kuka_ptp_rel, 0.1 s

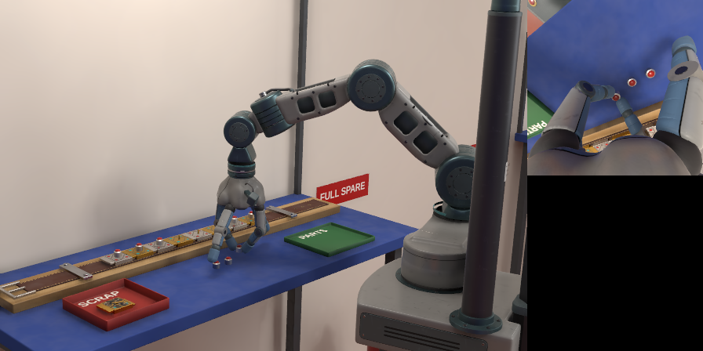R joints 87 -105 40 79 0 61 19, 510 -24 36, 0 0 -100, 100 -2 0, 11, tips 0 -14 157, 113 0 147, 0 16 157, -114 0 146. Torso joints 555. Base. Camera -378 1567 703, 45 -85 -27, -88 -47 2

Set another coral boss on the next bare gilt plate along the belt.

PTP_REL {A1 -1.97, A2 3.61, A3 0.37, A4 -2.68, A5 -0.01, A6 2.27, A7 -2.95}
GRIP(0.0)
SET_index({index_x -1.9, index_y 0.0, index_z 1.4})
SET_ring({ring_x 2.4, ring_y 0.0, ring_z 1.6})
